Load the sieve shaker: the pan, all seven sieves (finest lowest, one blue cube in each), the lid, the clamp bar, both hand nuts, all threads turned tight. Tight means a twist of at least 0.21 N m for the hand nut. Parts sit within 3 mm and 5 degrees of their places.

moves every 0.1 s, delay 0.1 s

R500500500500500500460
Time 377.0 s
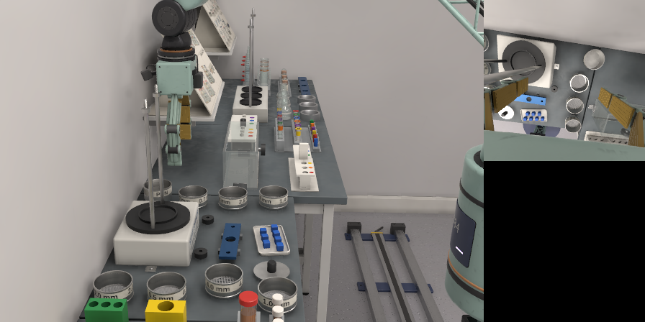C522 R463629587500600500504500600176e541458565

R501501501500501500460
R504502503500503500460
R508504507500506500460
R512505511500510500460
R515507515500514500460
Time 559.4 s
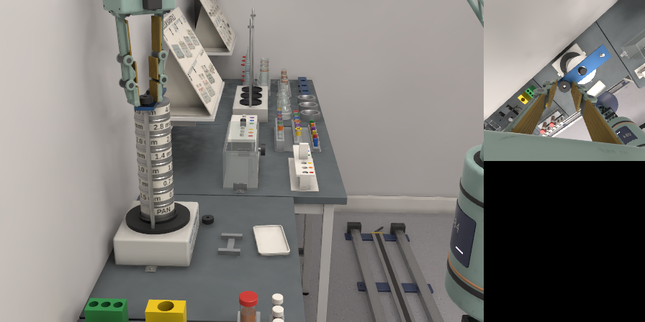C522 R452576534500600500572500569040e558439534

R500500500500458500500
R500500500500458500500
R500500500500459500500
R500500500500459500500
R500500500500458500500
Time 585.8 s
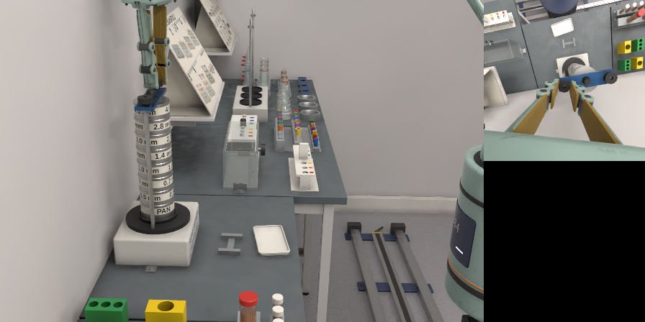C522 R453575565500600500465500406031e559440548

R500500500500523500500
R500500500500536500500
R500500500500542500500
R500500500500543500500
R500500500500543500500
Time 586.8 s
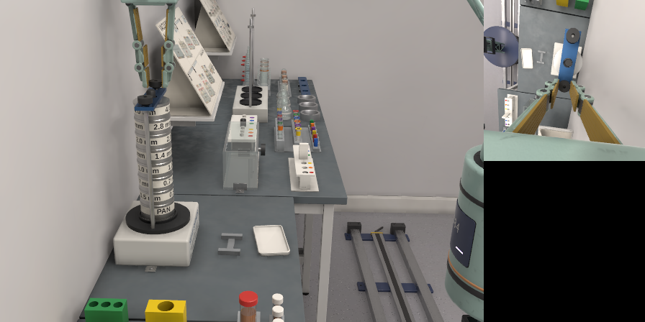C522 R453575565500600500400500510030e559440549

R500500500500543500500
R500500500500543500500
R500500500500543500500
R500500500500543500500
R500500500500543500500
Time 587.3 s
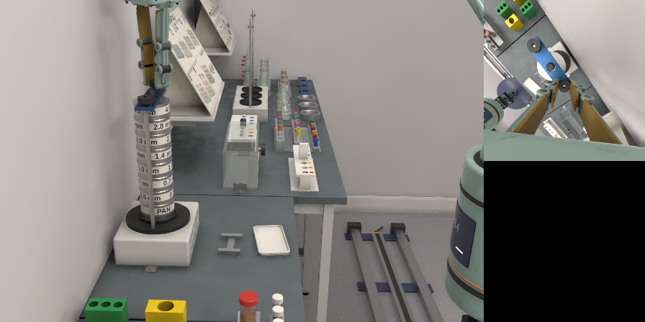C522 R453575565500600500437500577030e559439548

R500500500500543500500
R500500500500542500500
R500500500500543500500
R500500500500543500500
R500500500500543500500
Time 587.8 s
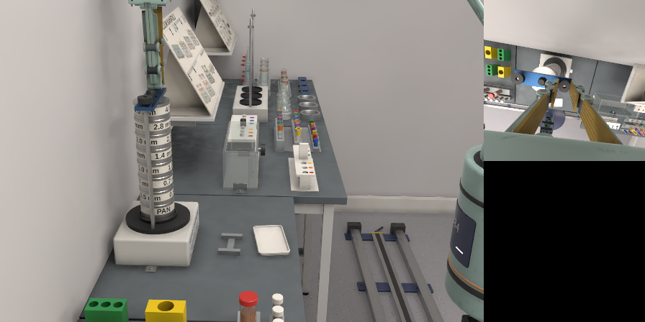C522 R453575565500600500509500600030e559439548

R500500500500543500500
R500500500500542500500
R500500500500542500500
R500500500500543500500
R500500500500543500500
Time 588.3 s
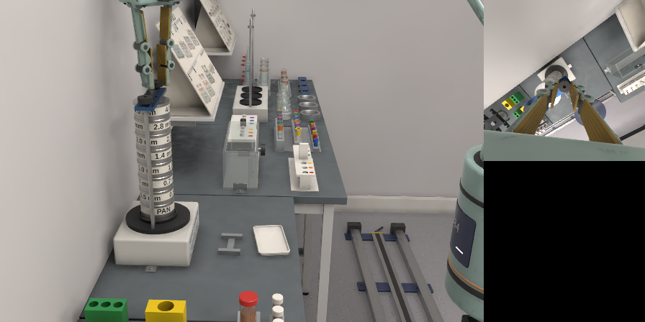C522 R453575565500600500577500564030e559439548

R500500500500543500500
R500500500500543500500
R500500500500543500500
R500500500500543500500
R500500500500543500500
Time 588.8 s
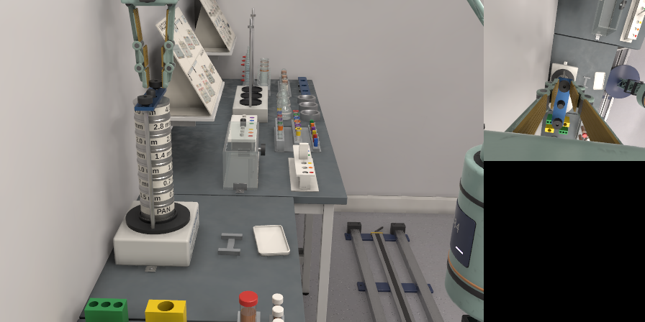C522 R453575565500600500600500491030e559440548

R500500500500542500500
R500500500500542500500
R500500500500543500500
R500500500500543500500
R500500500500543500500
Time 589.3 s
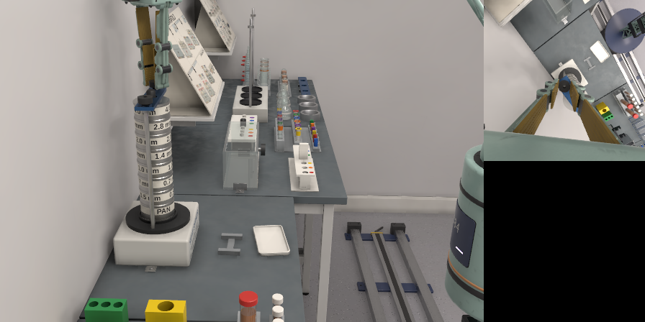C522 R453575565500600500565500424030e559440548

R500500500500543500500
R500500500500542500500
R500500500500529500500
hold
hold
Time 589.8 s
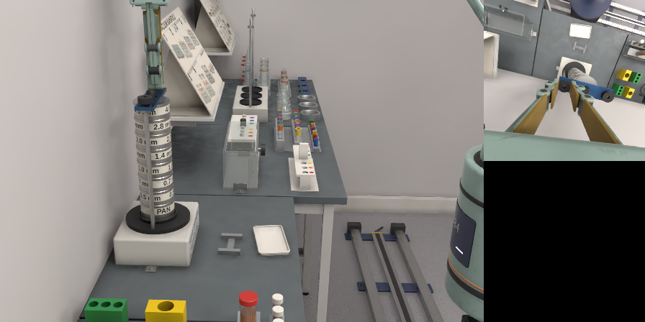C522 R453575565500600500505500400030e558440548

hold
R500500500500500500510
R500500500500500500509
hold
hold
R500500500500494500500
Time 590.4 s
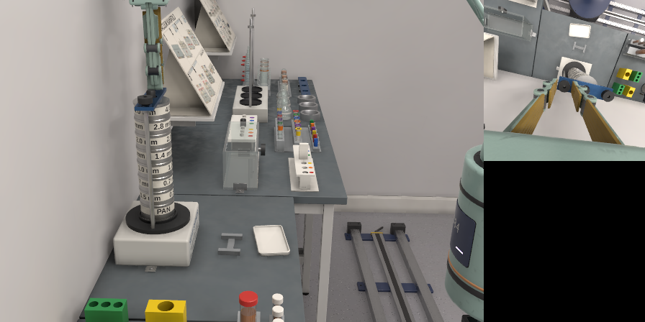C522 R453575565500600500505500400040e558440548

R500500500500478500500
R500500500500463500500
R500500500500457500500
R500500500500457500500
R500500500500457500500
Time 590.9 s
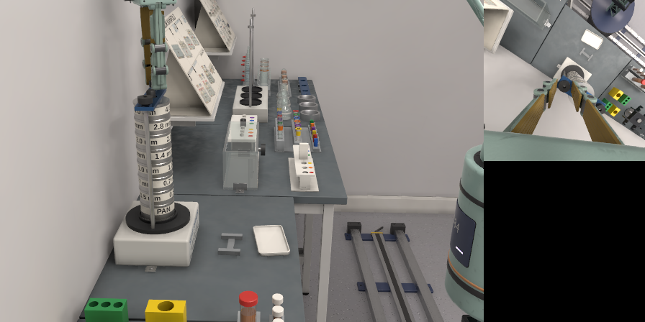C522 R453575565500600500548500412040e558440548

R500500500500457500500
R500500500500458500500
R500500500500458500500
R500500500500457500500
R500500500500457500500
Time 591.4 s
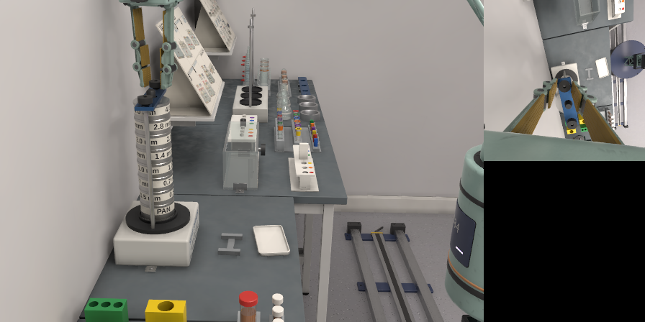C522 R453575565500600500596500471040e559439548

R500500500500458500500
R500500500500457500500
R500500500500457500500
R500500500500457499500
R500500500500458499500
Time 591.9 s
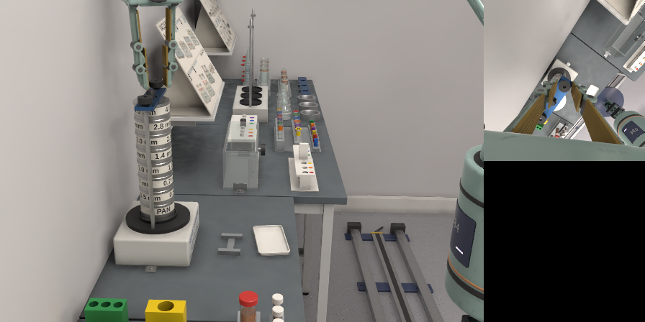C522 R453575565500600500588500547040e559439548

R500500500500457500500
R500500500500457500500
R500500500500458500500
R500501500500458500500
R501500500500457500500
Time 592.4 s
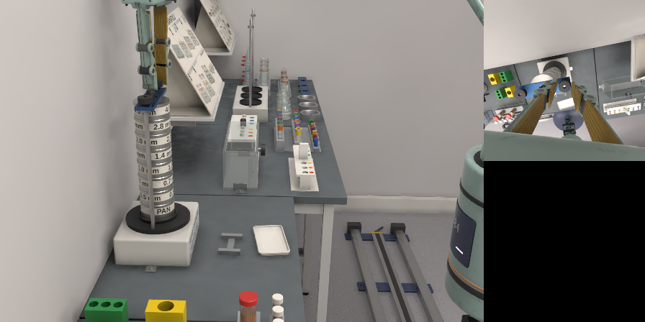C522 R453575565500600500529500596040e559440548

R500499500500457500500
R499500500500457500500
R500500500500457500500
R500500500500458500500
R500500500500458500500
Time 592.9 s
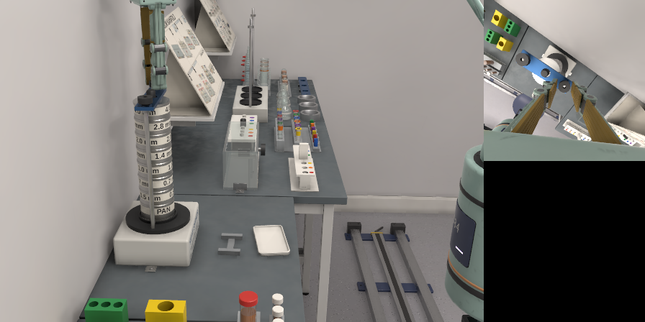C522 R453575565500600500453500588040e559440548

R500500500500457500500
R500500500500457500500
R500500500500457500500
R500500500500457500500
R500500500500457500500
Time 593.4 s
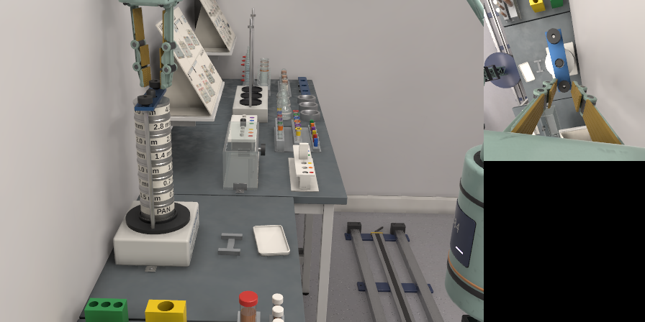C522 R453575565500600500405500530040e558440548

R500500500500458500500
R500500500500458500500
R500500500500458500500
R500500500500457500500
R500500500500457500500
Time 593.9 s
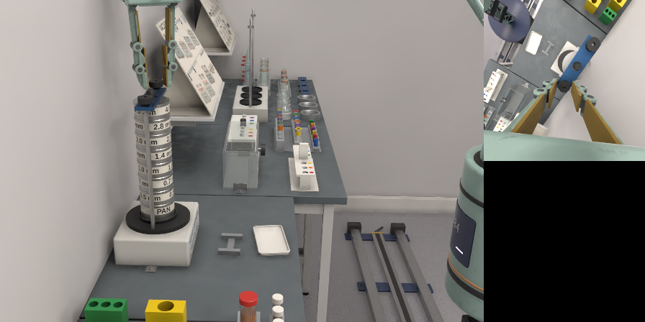C522 R453575565500600500411500454040e558440548

R501500500500457500500
R500500500500459500500
R500500500500472500500
R500500500500488500500
hold
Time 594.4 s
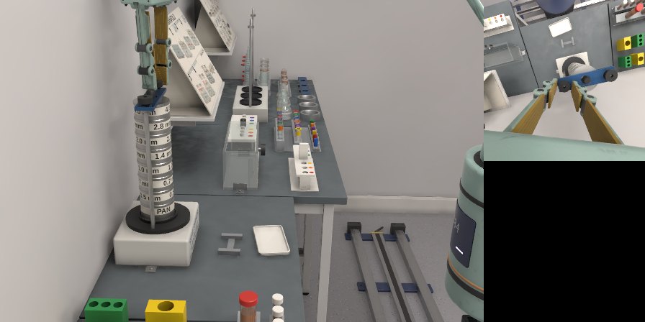C522 R453575565500600500462500407040e558440548

hold
R500500500500500500481
hold
hold
hold
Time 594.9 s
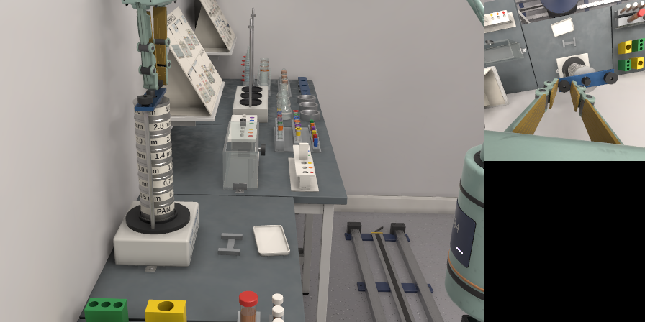C522 R453575565500600500465500406030e559440548

hold
hold
R500500500500502500500
R500500500500515500500
R500500500500531500500
R500500500500540500500
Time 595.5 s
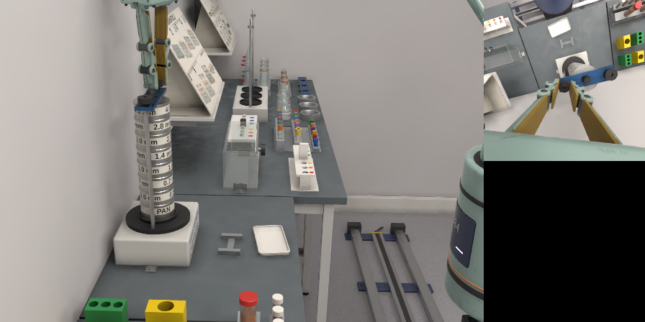C522 R453575565500600500452500413029e559440548

R500500500500542500500
R500500500500543500500
R500500500500543500500
R500500500500543500500
R500500500500543500500
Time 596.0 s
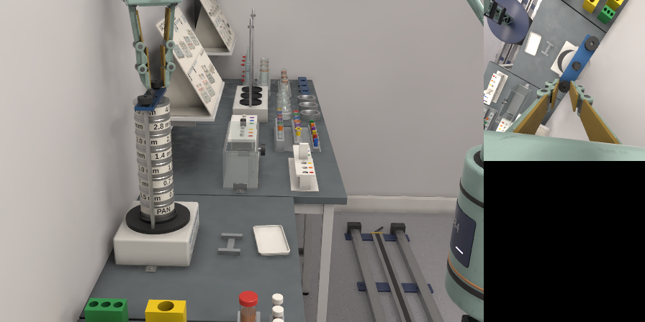C522 R453575565500600500404500471029e559440548

R500500500500543500500
R500500500500543500500
R500500500500543500500
R500500500500542500500
R500500500500542500500
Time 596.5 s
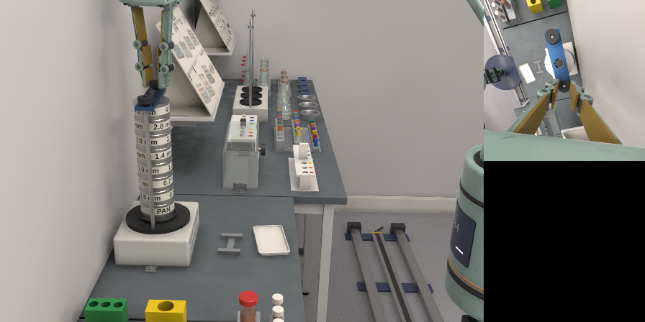C522 R453575565500600500412500547029e559440548

R500500500500543500500
R500500500500543500500
R500500500500543500500
R500500500500543500500
R500500500500543500500
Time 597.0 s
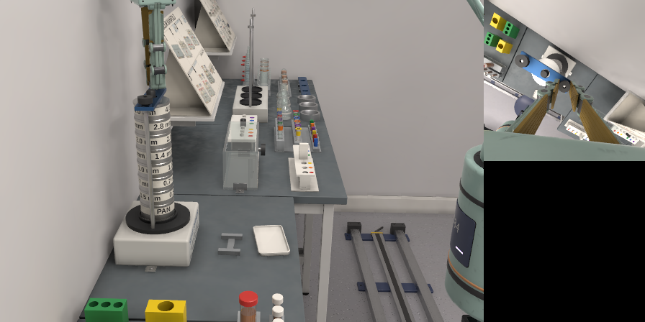C522 R453575565500600500471500596029e559440548

R500500500500543500500
R500500500500543500500
R500500500500542500500
R500500500500542500500
R500500500500543500500
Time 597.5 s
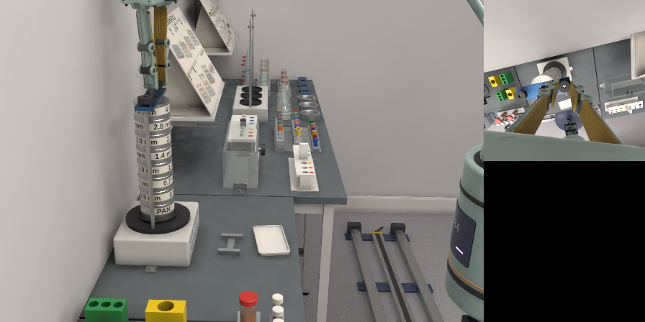C522 R453575565500600500546500589029e559440548

R500500500500543500500
R500500500500543500500
R500500500500543500500
R500500500500543500500
R500500500500543500500
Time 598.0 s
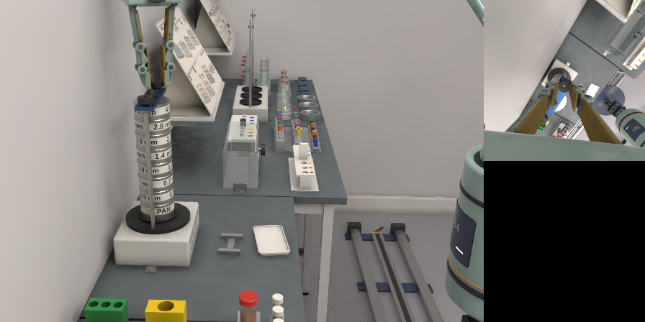C522 R453575565500600500595500530029e559440548

R500500500500543500500
R500500500500543500500
R500500500500543500500
R500500500500543500500
R500500500500542500500
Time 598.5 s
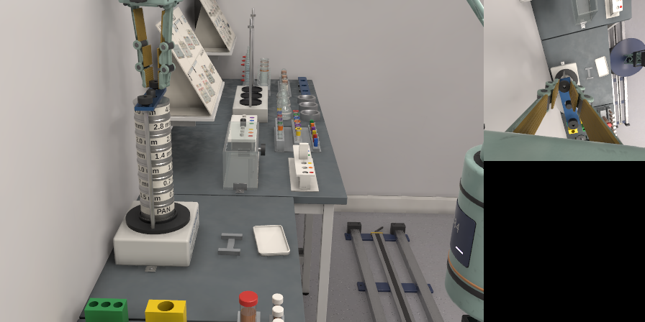C522 R453575565500600500589500454029e558440548

R500500500500542500500
R500500500500543501500
R500500500500543501500
R500500500500543500500
R499500500500536500500
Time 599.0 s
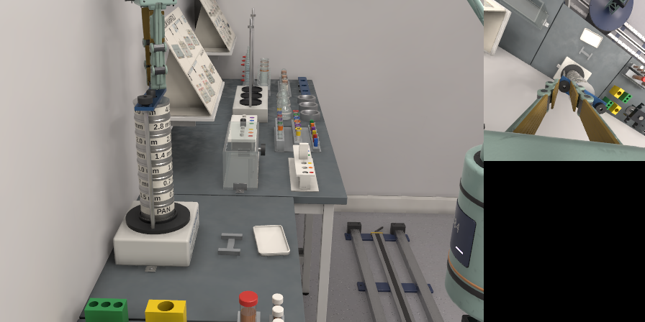C522 R453575565500600500531500405029e559440549

R499500500500520500500
hold
hold
R500500500500500500511
hold
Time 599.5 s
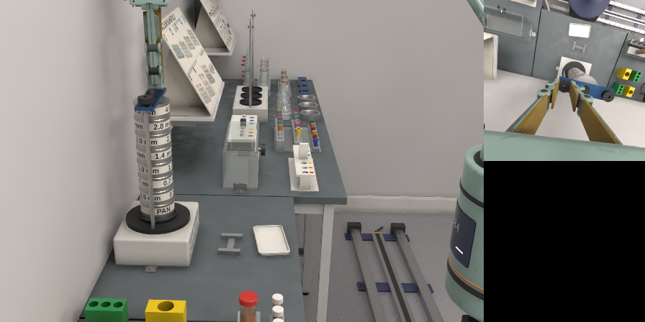C522 R453575565500600500505500400029e559440548

hold
hold
R500500500500498500500
R500500500500486500500
R500500500500469500500
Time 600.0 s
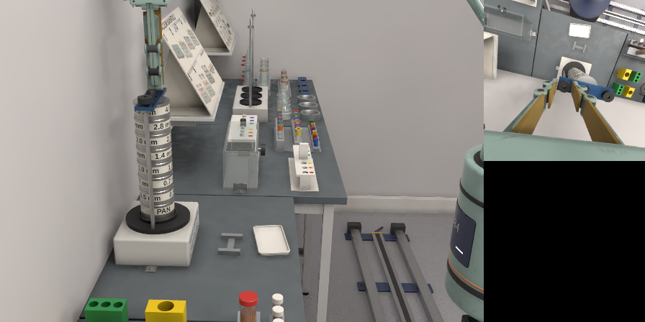C522 R453575565500600500508500400040e559440549

R500500500500459500500
R500500500500457500500
R500500500500458500500
R500500500500458500500
R500500500500457500500
